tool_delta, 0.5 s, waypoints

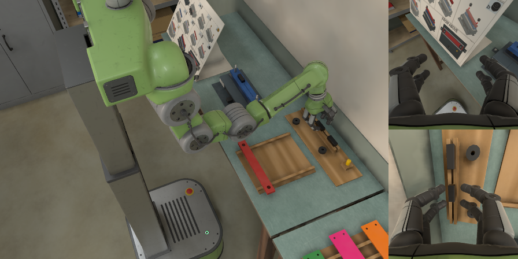R 392 1074 860, 24 97 -2, -91 22 -36, 28, tips 18 -22 146, 18 22 147, -18 22 147, -18 -22 146. L -126 1044 1159, 25 62 75, 95 0 -32, 101, tips 18 59 146, 18 -58 147, -18 -58 146, -18 59 147. Base. Camera 1999, -6 78 62, 100 8 0

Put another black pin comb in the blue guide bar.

R493494526475487500499t500501500i500500500m500499500r500500500 L500500500500500500501t500500500i500500500r500500500
